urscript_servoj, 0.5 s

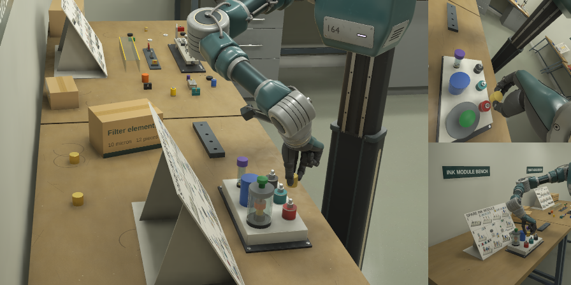R joints 75 7 -99 79 -70 95 61, 392 68 134, 0 -1 -100, -98 -20 0, 18, tips 14 31 124, 24 65 126, 6 63 124, -11 43 56, -22 41 51. Torso joints 839. Base. Camera 1503 671 803, -72 -54 -43, -61 79 5
servoj([1.3120, 0.1288, -1.7339, 1.3832, -1.2259, 1.6550, 1.0567])
rq_move(208)
set_thumb([0.014, 0.031, 0.124])
set_index([0.024, 0.065, 0.126])
set_middle([0.006, 0.063, 0.124])
set_ring([-0.011, 0.043, 0.056])
set_little([-0.022, 0.041, 0.051])
set_torso([0.839])
set_base([0.000, 0.000, 0.0000])

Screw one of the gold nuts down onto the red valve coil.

servoj([1.2908, 0.0857, -1.7483, 1.3009, -1.2486, 1.6508, 1.0112])
rq_move(247)
set_thumb([0.017, 0.046, 0.119])
set_index([0.022, 0.055, 0.123])
set_middle([0.006, 0.056, 0.122])
set_base([0.000, 0.000, -0.0004])
